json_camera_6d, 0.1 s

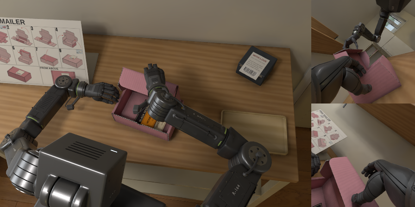R -18 -78 1064, -3 3 100, -21 -98 3, 56, tips 12 3 104, 17 72 105, 3 72 105, -10 73 102, -22 73 92. L -167 -10 1224, 78 41 47, -59 25 77, 30, tips 13 -18 105, 17 -60 105, 3 -60 105, -11 -61 102, -23 -63 92. Base. Camera 1140, -6 -45 -89
{"right": {"position": [-0.018, -0.078, 1.064], "rotation": [-0.978, 0.207, -0.031, -0.207, -0.978, 0.026], "gripper": 0.056, "thumb": [0.012, 0.003, 0.104], "index": [0.017, 0.072, 0.105], "middle": [0.003, 0.072, 0.105], "ring": [-0.010, 0.073, 0.102], "little": [-0.022, 0.073, 0.092]}, "left": {"position": [-0.167, -0.010, 1.224], "rotation": [-0.195, 0.880, -0.432, -0.589, 0.247, 0.769], "gripper": 0.030, "thumb": [0.013, -0.018, 0.105], "index": [0.017, -0.060, 0.105], "middle": [0.003, -0.060, 0.105], "ring": [-0.011, -0.061, 0.102], "little": [-0.023, -0.063, 0.092]}, "base": [0.000, 0.000, 0.000]}

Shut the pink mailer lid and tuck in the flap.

{"right": {"position": [-0.022, -0.070, 1.073], "rotation": [-0.976, 0.215, -0.036, -0.217, -0.949, 0.230], "gripper": 0.060, "thumb": [0.010, -0.001, 0.104], "index": [0.017, 0.072, 0.105], "middle": [0.003, 0.072, 0.105], "ring": [-0.010, 0.073, 0.102], "little": [-0.023, 0.075, 0.091]}, "left": {"position": [-0.167, -0.006, 1.231], "rotation": [-0.193, 0.877, -0.440, -0.604, 0.247, 0.757], "gripper": 0.015, "thumb": [0.013, -0.018, 0.105], "index": [0.018, -0.055, 0.104], "middle": [0.004, -0.047, 0.100], "ring": [-0.011, -0.061, 0.102], "little": [-0.023, -0.063, 0.092]}, "base": [0.000, 0.000, 0.000]}
